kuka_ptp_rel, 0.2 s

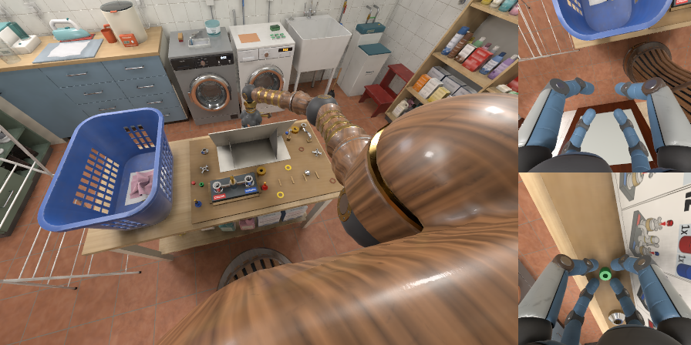R joints 38 70 -96 56 77 -74 -84, 822 -365 830, 0 0 -100, -26 97 0, 38, tips 0 -29 179, 29 0 179, 0 29 179, -28 0 179. L joints 102 101 -65 131 115 -101 144, 385 479 1306, 0 0 -100, 34 -94 0, 60, tips 0 40 178, 40 0 178, 0 -40 179, -40 0 178. Torso joints 416. Base. Head -28 58. Camera 96 -31 1645, 46 -25 -85, -47 -88 0

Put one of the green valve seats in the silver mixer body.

R: PTP_REL {A1 0.18, A2 0.12, A3 0.06, A4 0.41, A5 -0.03, A6 -0.20, A7 0.19}
R: GRIP(29.2)
R: SET_thumb({thumb_x 0.0, thumb_y 5.1, thumb_z -0.1})
R: SET_index({index_x -4.3, index_y -0.1, index_z -0.3})
R: SET_middle({middle_x 0.1, middle_y -4.8, middle_z -0.1})
R: SET_ring({ring_x 4.9, ring_y -0.1, ring_z -0.1})
L: GRIP(60.0)
